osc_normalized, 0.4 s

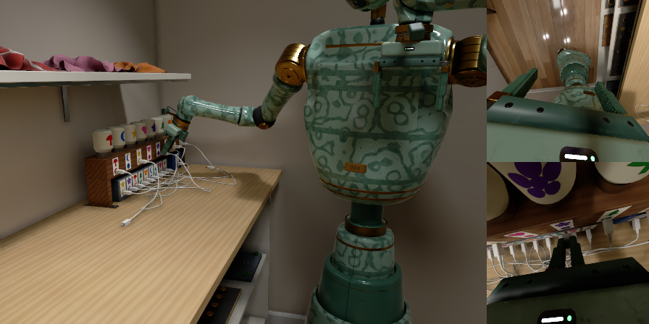R 98 -773 121, 18 -48 -86, -94 -35 0, 11. L 294 141 359, 0 0 -100, 0 -100 0, 110. Base. Camera 1132 300 412, -81 -55 -22, -56 83 0

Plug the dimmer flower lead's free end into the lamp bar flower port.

[0.031, -0.085, -0.002, -0.007, -0.007, -0.003, 1.00, -0.002, 0.002, 0.000, 0.000, 0.000, 0.000, -1.00, 0.000, 0.000, 0.000]
